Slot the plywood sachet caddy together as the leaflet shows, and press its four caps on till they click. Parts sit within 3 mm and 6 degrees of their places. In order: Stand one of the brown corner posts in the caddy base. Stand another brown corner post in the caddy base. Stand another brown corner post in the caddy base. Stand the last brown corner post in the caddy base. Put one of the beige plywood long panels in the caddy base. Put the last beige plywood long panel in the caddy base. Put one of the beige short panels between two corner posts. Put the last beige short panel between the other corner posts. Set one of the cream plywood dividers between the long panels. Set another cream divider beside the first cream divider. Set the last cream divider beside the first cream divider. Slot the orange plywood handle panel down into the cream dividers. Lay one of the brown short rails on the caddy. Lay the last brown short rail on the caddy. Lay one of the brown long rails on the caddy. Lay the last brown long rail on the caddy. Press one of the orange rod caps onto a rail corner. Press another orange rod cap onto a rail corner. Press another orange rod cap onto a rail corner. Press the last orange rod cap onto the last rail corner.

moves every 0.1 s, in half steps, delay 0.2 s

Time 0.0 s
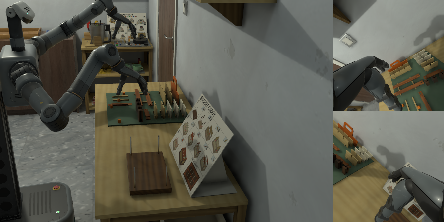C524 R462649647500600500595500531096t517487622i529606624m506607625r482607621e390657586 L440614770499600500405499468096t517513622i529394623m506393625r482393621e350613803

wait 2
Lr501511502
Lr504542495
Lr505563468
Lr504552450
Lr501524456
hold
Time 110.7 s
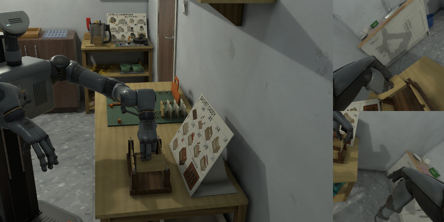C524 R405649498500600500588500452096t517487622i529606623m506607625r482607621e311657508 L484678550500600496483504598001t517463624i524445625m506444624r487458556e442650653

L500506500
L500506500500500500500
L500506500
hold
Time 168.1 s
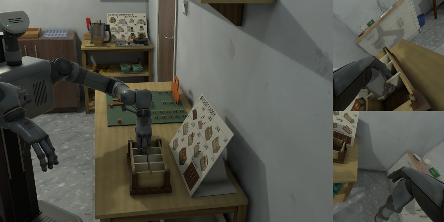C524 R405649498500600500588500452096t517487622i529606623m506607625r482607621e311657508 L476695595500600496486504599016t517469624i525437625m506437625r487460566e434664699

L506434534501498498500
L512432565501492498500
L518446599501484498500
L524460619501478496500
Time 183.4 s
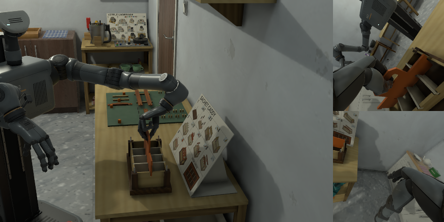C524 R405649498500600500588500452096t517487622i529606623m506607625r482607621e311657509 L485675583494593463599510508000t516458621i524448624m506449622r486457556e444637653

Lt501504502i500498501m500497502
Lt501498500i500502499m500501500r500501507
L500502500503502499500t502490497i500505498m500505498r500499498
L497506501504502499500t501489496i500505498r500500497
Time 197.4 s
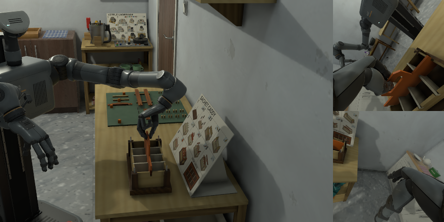C524 R405649498500600500588500452096t517487622i529606623m506607625r482607621e311657508 L484674584497593464599507512001t517463623i524445625m506445625r486457556e445637657

hold
hold
L498504499501500498500
L498508499
L499514502
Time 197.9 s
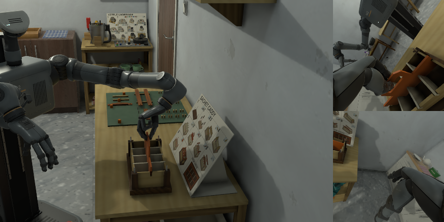C524 R405649498500600500588500452096t517487622i529606623m506607625r482607621e311657508 L484675584498593464599507512001t517463623i524445625m506445625r486457556e445638657

L500516500
L500518500
L500518500
L500512500
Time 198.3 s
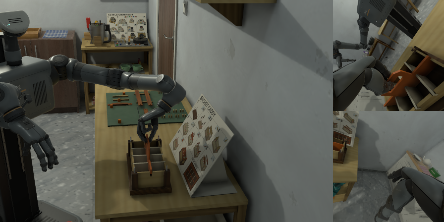C524 R405649498500600500588500452096t517487622i529606623m506607625r482607621e311657508 L484679584498593464599506511001t517463623i524445625m506445625r486457556e445639657

L500506500
hold
hold
Lt501491498i500506498m500504498
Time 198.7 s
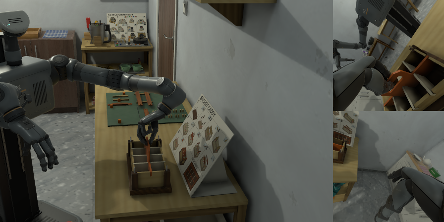C524 R405649498500600500588500452096t517487622i529606623m506607625r482607621e311657508 L484680584498593464599506512002t517463623i524445625m506445625r486457556e445640657

Lt500497499i500502499m500501499
Lt500501500i500499500m500499500
Li500499500m500499500
Lt500502500i500498500m500498500
Lt500502500i500498500m500497500
Lt500506500i501493500m500493500r500501502
Li501493500r500501505
Lt500503500r500502506
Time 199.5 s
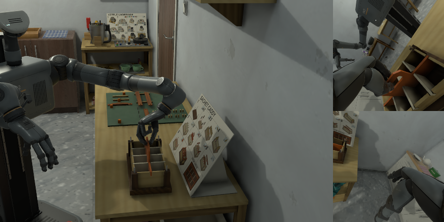C524 R405649498500600500588500452096t517487622i529606623m506607625r482607621e311657508 L484680584498593464599506512010t516467623i525441625m506441625r486457557e445640657

Lm500498500r500502506
Lr500501505
Lr500500504
L499496502
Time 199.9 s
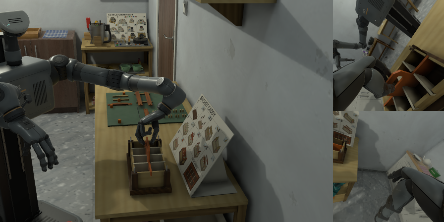C524 R405649498500600500588500452096t517487622i529606623m506607625r482607621e311657508 L484680584498593464599506512018t516470623i525436625m506436625r487460564e445640657

L499484502r500500501
L500474500
L500468500
L500472500
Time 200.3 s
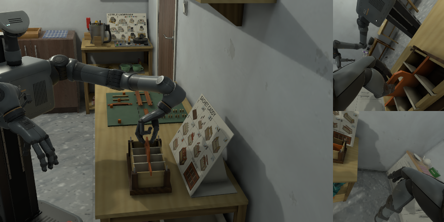C524 R405649498500600500588500452096t517487622i529606623m506607625r482607621e311657508 L484677584498593464599506512018t516470623i525436625m506436625r487460566e445639657

L500482500
hold
hold
hold
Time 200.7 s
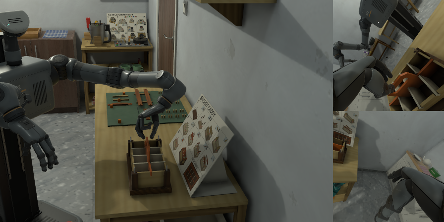C524 R405649498500600500588500452096t517487622i529606623m506607625r482607621e311657508 L484674584498593464599506512018t516470623i525436625m506436625r487460566e445637657

Lt500501500i500498500m500501499
Lt500510502i501488502m500508494
Lt500525502i502473502m500518477
Lt500535500i503465499m500517463
Lt501533496i503472496m500509462
Lm500503477
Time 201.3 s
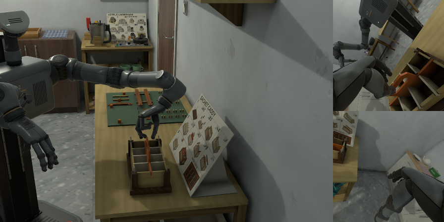C524 R405649498500600500588500452096t517487622i529606623m506607625r482607621e311657508 L484674584498593464599506512036t516486626i527416628m506451609r487460566e445637657

hold
Lt500503499m500501495
Lm500500496
hold
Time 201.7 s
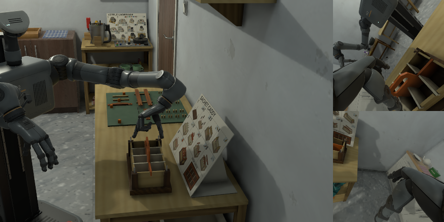C524 R405649498500600500588500452096t517487622i529606623m506607625r482607621e311657508 L484674584498593464599506512068t517513622i529399625m506457578r487460566e445637657

hold
hold
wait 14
L496490513t500490502i500501500
L491482528t500485502i500506500
